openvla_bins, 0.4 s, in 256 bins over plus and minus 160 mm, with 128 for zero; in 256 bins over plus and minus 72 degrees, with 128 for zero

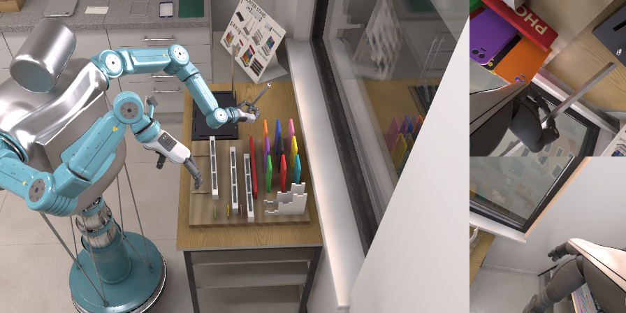R -143 43 1150, 1 67 75, 88 35 -31, 96, tips 15 -12 123, 21 106 124, 4 106 125. L 77 -222 1916, 34 -69 63, -84 -53 -13, 2, tips 18 -33 107, 19 -56 108, 6 -44 64. Base. Camera 1466, 0 -67 -75

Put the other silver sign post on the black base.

128 128 128 128 128 128 255 128 128 128 128 128 128 128 128 128 130 135 139 129 128 125 0 128 128 128 128 128 128 128 128 128 128 128 128
